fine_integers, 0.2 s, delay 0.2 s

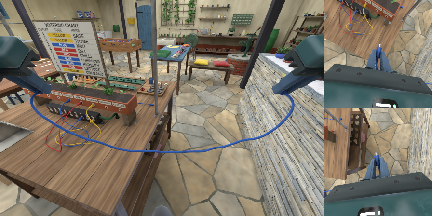R 389 -290 442, 50 0 -87, 0 -100 0, 13. L 393 291 440, 50 0 -87, -1 -100 0, 13. Base. Head 0 35. Camera 117 0 578, 82 0 -58, 0 -100 0
38906,-28955,44171,30323,-31,8039,1326,39296,29074,44036,-30327,100,-8122,1327,0,0,0,-18,6176

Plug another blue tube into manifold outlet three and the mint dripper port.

38919,-28975,44163,30325,-29,8022,25,39320,29072,44043,-30328,106,-8123,0,-2949,5780,-751,-27,6174
